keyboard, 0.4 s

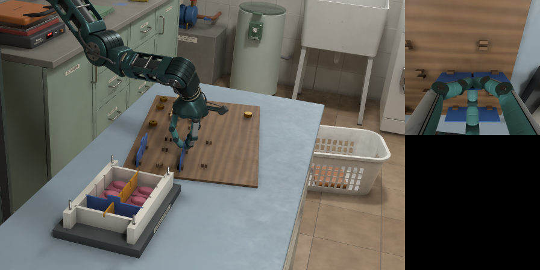R 8 735 1457, -6 100 1, -58 -3 -81, 2, tips 0 -8 152, 7 4 152, -10 6 153. Base. Camera 800, 3 44 90, 100 -8 0

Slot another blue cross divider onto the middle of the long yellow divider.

> r35 x2
